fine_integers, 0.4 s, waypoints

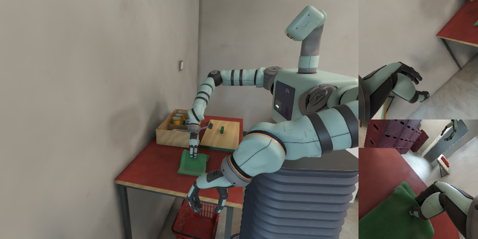R 441 -18 61, 1 0 -100, 15 99 0, 4, tips 12 24 105, 18 41 105, 3 41 106. L 407 469 210, 0 0 -100, -98 20 0, 30, tips 13 -18 105, 18 -60 105, 3 -60 105. Base. Camera 441 850 564, 8 -94 -34, -100 -8 0
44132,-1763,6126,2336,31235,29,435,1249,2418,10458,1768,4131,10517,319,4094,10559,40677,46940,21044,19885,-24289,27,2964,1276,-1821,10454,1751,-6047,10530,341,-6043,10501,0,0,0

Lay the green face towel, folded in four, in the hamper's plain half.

44708,-2338,14086,2324,31266,26,0,1842,6572,8272,1367,1516,8918,515,2563,9656,40631,46952,21027,19884,-24289,33,3006,1290,-1859,10426,1761,-5999,10511,343,-6063,10507,-1,1,0
